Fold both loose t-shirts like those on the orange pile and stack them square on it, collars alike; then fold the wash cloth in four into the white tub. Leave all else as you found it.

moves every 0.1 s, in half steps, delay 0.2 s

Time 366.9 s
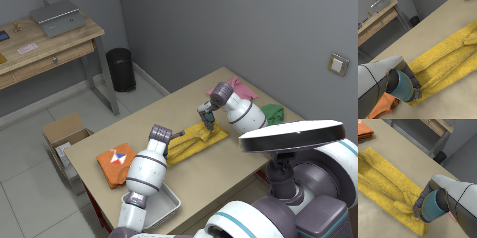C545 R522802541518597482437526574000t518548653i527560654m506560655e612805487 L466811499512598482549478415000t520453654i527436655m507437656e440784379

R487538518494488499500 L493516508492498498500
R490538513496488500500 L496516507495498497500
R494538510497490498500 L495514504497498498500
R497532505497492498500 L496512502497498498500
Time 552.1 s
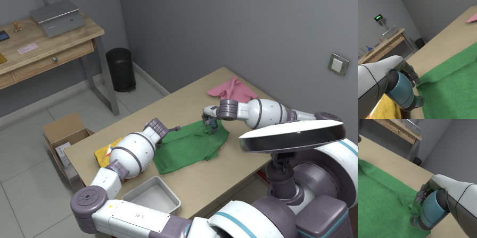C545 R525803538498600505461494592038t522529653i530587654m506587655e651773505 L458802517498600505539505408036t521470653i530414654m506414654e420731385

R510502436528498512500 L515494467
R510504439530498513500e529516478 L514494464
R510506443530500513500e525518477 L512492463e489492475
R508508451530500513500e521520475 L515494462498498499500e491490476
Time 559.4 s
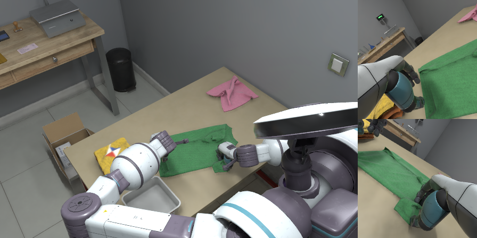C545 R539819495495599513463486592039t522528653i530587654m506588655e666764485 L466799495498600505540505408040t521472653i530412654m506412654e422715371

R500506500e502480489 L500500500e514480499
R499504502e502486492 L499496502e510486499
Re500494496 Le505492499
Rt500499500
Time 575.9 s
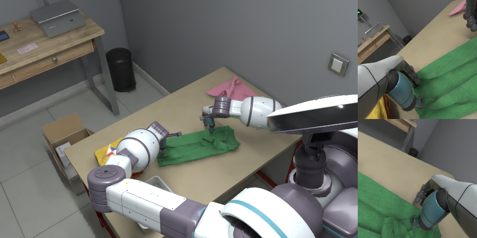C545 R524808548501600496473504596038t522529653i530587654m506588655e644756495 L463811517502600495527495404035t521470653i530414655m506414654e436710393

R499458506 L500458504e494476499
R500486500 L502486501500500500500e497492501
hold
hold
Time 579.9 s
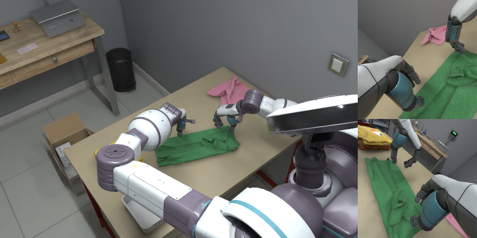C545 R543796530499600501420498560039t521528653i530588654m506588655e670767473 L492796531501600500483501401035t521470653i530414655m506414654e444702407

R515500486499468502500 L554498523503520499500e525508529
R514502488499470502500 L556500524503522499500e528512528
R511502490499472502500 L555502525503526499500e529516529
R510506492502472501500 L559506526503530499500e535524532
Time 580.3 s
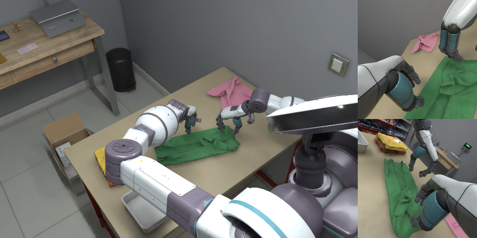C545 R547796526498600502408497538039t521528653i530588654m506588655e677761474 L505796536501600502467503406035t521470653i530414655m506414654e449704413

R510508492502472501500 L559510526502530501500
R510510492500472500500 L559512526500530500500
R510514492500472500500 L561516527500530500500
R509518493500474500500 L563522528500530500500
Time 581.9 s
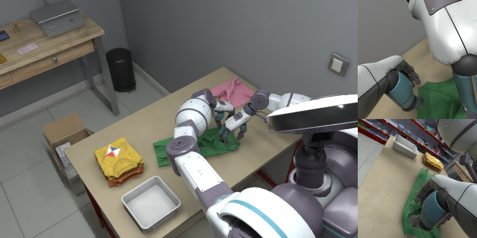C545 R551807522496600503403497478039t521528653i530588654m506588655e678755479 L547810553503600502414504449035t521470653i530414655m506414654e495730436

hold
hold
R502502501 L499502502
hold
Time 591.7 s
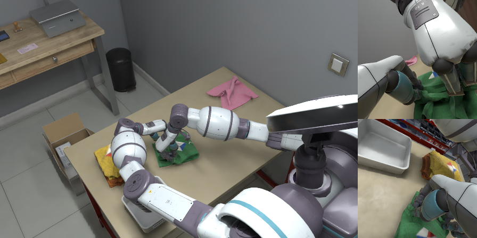C545 R477811501526596512406528478000t521550653i530568654m506563654e596767487 L470811530532593520421537451000t519453653i532440654m506436654e461741408

hold
hold
hold
hold
R502498501
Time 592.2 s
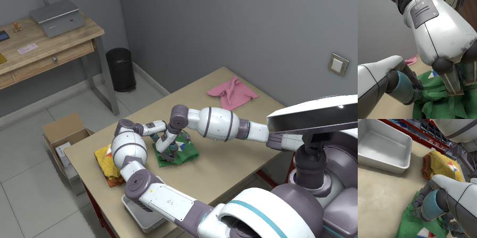C545 R477811501525596512406528478000t521550653i530568654m506563654e597767487 L470811530531593520421537451000t519453653i532440654m506436654e461741408

hold
hold
hold
R493502500 L499500502
R488502500 L498502503
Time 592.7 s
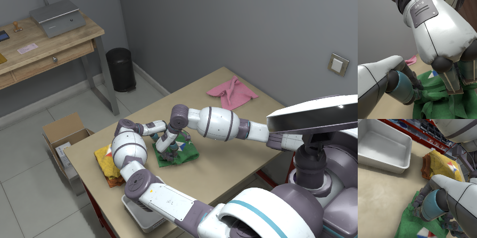C545 R477811501525596512406527478000t521550653i530568655m506563654e597767487 L470811530531593520421537451000t519453653i532440654m506436654e461741408

R485502498 L500502504
R483502497 L500502504
R481502496 L500502504
R482502499 L497502505
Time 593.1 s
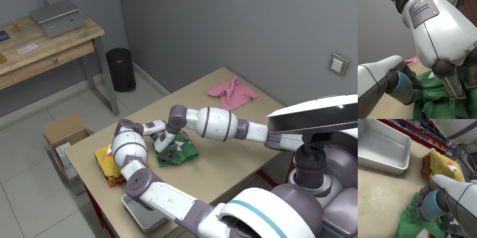C545 R474812501526596512406528478000t521550653i530568654m506563654e594766487 L470811531531593520421537451000t519453653i532440654m506436654e462740410

R485502498
R485502498 L500502504
hold
hold
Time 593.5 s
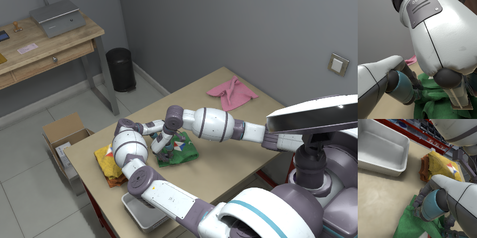C545 R471812501526596512406528478000t521550653i530568654m506563654e591766486 L469811532531593520421537451000t519453653i532440654m506436654e463740411

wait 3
R500500500
hold
hold
R497500498502500504500 L497500501
R491500495507500509500 L494500499
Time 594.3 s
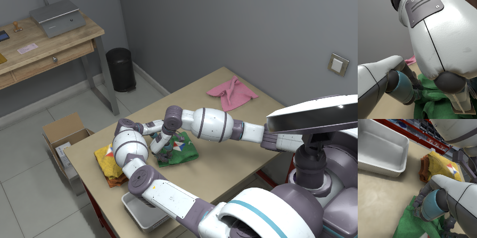C545 R470812501525596512406527478000t521550653i530568655m506563654e590766486 L469811532531593520421537451000t519453653i532440654m506436654e463740411

R487502495508500510500 L491500499
R485500494510498511500 L489500498
R483500493511498513500 L488500500
R485502494511500513500 L489502498
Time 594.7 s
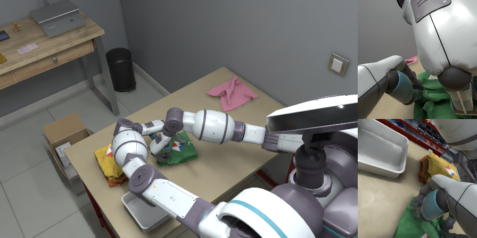C545 R468812500520597517405523479000t521550653i530568655m506563654e592767485 L468811532531593520421537451000t519453653i532440654m506436654e464739412

R487502495509500512500 L491500499
R487498495507500511500 L491500499
hold
R497500498
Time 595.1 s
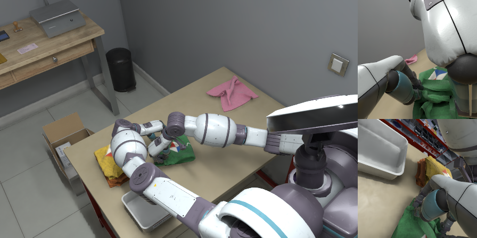C545 R465812499511597524403516481000t521550653i530568655m506563654e594770483 L466811532531593520421537451000t519453653i532440654m506436654e465738414

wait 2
Rt503527489 L500498500
R498498499t502517493i499491496m500499498 L497498501t504483494i497508496m500501498
R497496498t501495499i499508500m500512500 L496496500t503503499i499489501m500488500
R492494498t500479500i499515500m500519500 L494494499t502520501i500474501m500482500
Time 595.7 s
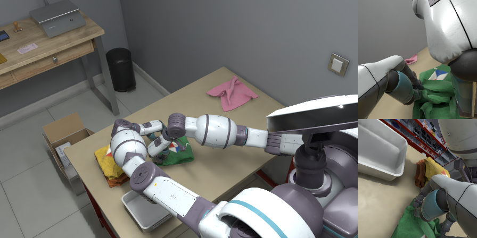C545 R464812499510597524403515481000t521550653i530568655m506563654e594770483 L465811532531593520421537451000t519453653i532440654m506436654e465738414

R492490498t501474501i500521500m500525501 L492490498t503524501i499475500m500477500
R490486497t500477501i500517500 L490486497t501520501i498482499m500484500
R492478498t500490500i500509500 L490480497t500508500i498490499m500491500
R494472499t500498500 L492472498t500501500i500496500e478488487
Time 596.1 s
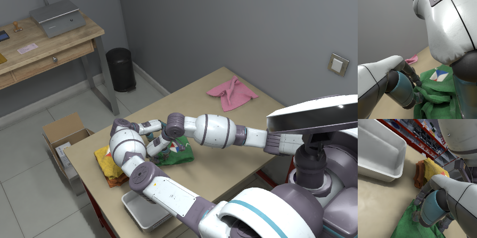C545 R463811498510597524403515481035t522530653i529585654m506585654e593769483 L464810531531593520421537451035t521471653i531415655m506415654e463737413

R501460498499504506500 L497462501498500503500e471482483
R509452493496508511500 L503454502496500507500e467478481
R518450490495514513500 L508456502493500508500
R523456488495518513500 L511462502492500509500
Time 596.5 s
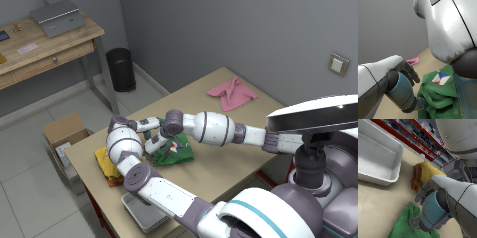C545 R462804498508597523402512482046t522525653i529591654m506591655e594769484 L463803531529594519421535450044t521475653i530410655m506410654e458734410

R531470490494524510500 L512478503495502509500
R536482494493528508500 L513488505495504509500
R542486495494530506500 L518492506496504507500
R549488499494530506500 L521492508496504507500
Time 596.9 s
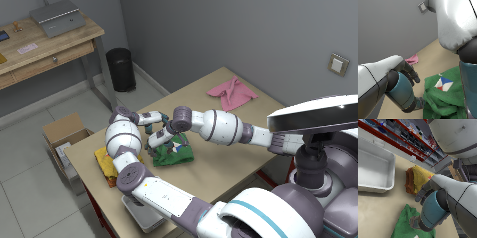C545 R467796495502598518400503496045t522525653i529591654m506591655e601772482 L465797531523596515418527450044t521475653i530410655m506410654e455730409

R561490503494530506500 L525494505496502507500
R566490506494530506500 L527494505495502509500
R575492511494530503500 L527494505495504509500
R579494516494530503500 L531496507496504507500
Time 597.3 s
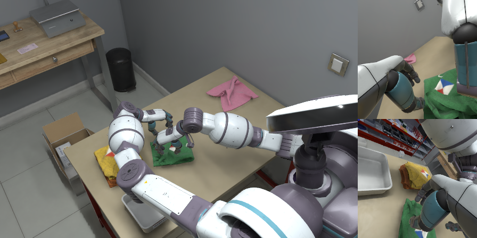C545 R478793495501599514402499518045t522525653i529591654m506591655e612777479 L469796532518598511416521450044t521475653i530410655m506410654e455728410

R588496519495528504500 L534498509496504507500
R596496522495528504500 L537498508496502507500
R603496526495530504500 L541496510496502507500e505484512
R608496529494530503500 L543496509496504507500
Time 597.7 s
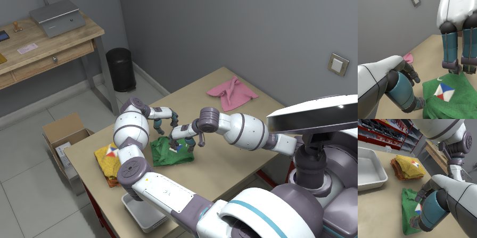C545 R495792498500600509408496538045t522525653i529591654m506591655e629780475 L475796533513599507413515452044t521475653i530410655m506410654e456727412

R613498529494528503500 L544498507496504507500
R610500530495526504500 L543498509496504507500
R597500529495524504500 L537500508497502505500
R579500523496518502500 L529500506497502505500
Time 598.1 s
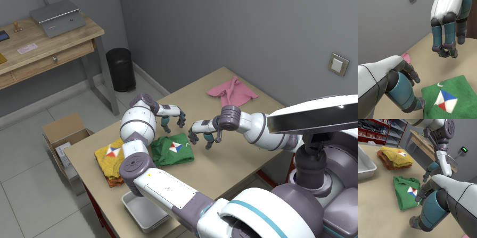C545 R518791504497600505418495557045t522525653i529591654m506591655e650779470 L484795535507600504412509454044t521475653i530410655m506410654e458724415

R545500515498510499500 L515502502
L506500501
hold
hold
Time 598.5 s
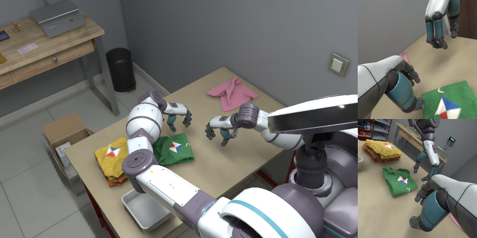C545 R531791508496600503425495566045t522525653i529591654m506591655e660777468 L489795536504600503411505455044t521475653i530410655m506410654e459724416

R500498500500500500500 L500498500
L500494500
R500496500e498508508 L500494500e484502500
Re494518515 L499496502e473510498
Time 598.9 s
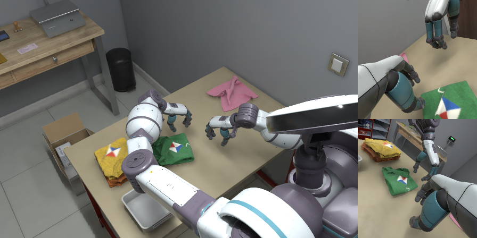C545 R531791508496600503425495566045t522525653i529591654m506591655e659777468 L489795536504600503411505455044t521475653i530410655m506410654e459724416

Re492526518 Le464522498
Re490530522 L496492502e463520497
Re487534522 Le463522497
Re486540524 Le464528498
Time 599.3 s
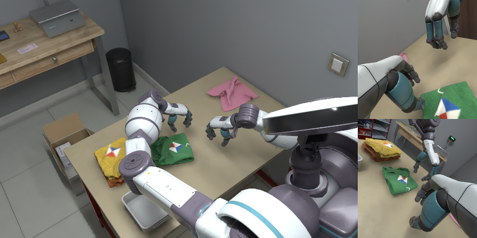C545 R531791508496600503425495566045t522525653i529591654m506591655e658782471 L489794536504600503411505455044t521475653i530410655m506410654e453727416

Re482542527 Le465530500
R500498500e481542528 L499496502e469530501
Re481540528 L499498502e473530503
Re479538527 L500500500e477530503
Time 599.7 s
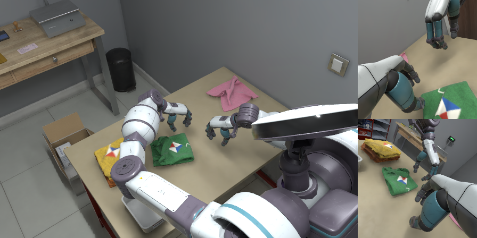C545 R531791508496600503425495566045t522525653i529591654m506591655e655790476 L489794536504600503411505455044t521475653i530410655m506410654e446733416

R500500500e479534525 Le480526502
Re481530521 L500500500e485522503
R500502500e484526519 L500502500e489518503
Re487520513 Le492516502
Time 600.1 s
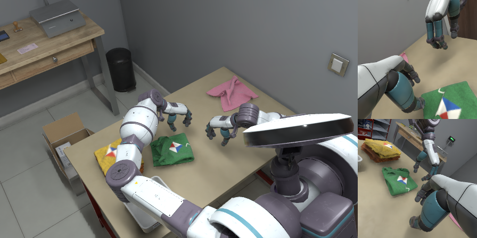C545 R531791508496600504425495566045t522525653i529591654m506591655e651797481 L489794536504600503411505455044t521475653i530410655m506410654e442739416

hold
R500502500
hold
R501504498
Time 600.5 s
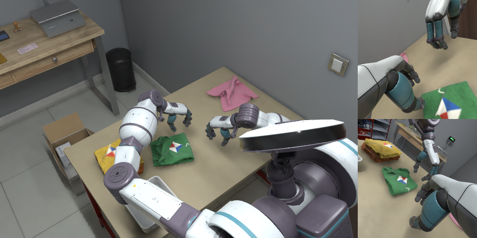C545 R531791508496600504425495566045t522525653i529591654m506591655e649800483 L489794536504600503411505455044t521475653i530410655m506410654e441740416

hold
hold
L503504502499506502500
L505504503498514503500
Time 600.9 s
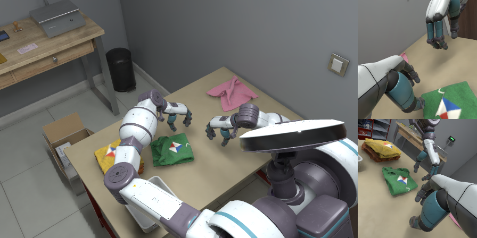C545 R531791508496600503425495566045t522525653i529591654m506591655e650800483 L489795536504600503411505455044t521475653i530410655m506410654e441741416

L509506505498520508500
L509510505498524511500
L510516503497526512500
L508520502497526512500
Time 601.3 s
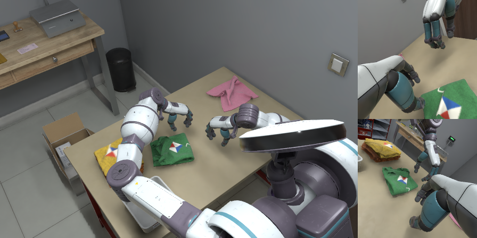C545 R531791508496600503425495566045t522525653i529591654m506591655e649800483 L490795536501600501407501464044t521475653i530410655m506410654e445740421

L510522503496526511500
L507526504496526511500
L505528503497526512500
L504530500497526512500
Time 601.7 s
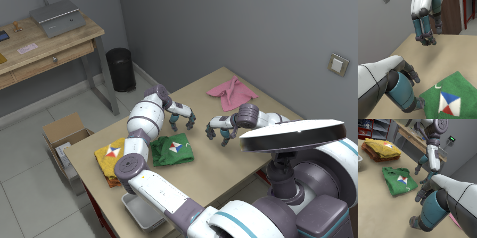C545 R531791508496600503425495566045t522525653i529591654m506591655e649800483 L491800537493600500402493483044t521475653i530410655m506410654e452739428

L503532499497520510500e522498522
L502538501499512506500e517504515
L500546500e511516509
L502548501
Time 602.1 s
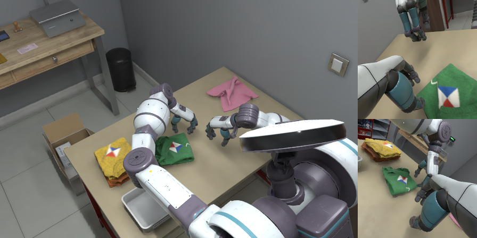C545 R531791508496600503425495566045t522525653i529591654m506591655e649801483 L491806537486599500401486499044t521475653i530410655m506410654e457740432

L501550498
L500538500
L500522500
hold
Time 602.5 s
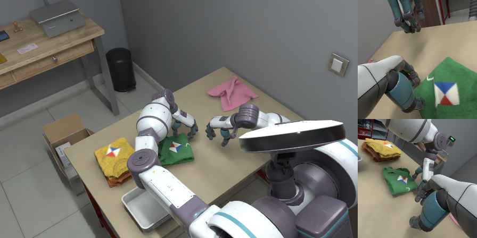C545 R531791508496600503425495566045t522525653i529591654m506591655e649801483 L491815537485599500401485500044t521475653i530410655m506410654e459744433

hold
hold
L496504500t500497500i500502500m500501500
L493506500t500494500i500505500m500504500
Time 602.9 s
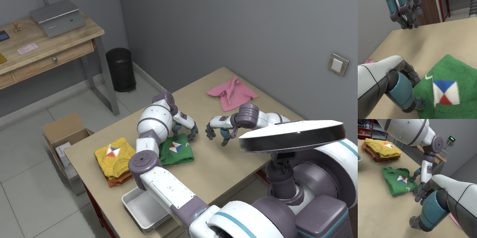C545 R531791508496600503425495566045t522525653i529591654m506591655e649801483 L491817537485599500401485500044t521475653i530410655m506410654e459745433

L493508500
L493506500t500495500i500505500m500504500
Lt500496500i500505500m500504500
L496502500t500496500i500505500m500504500
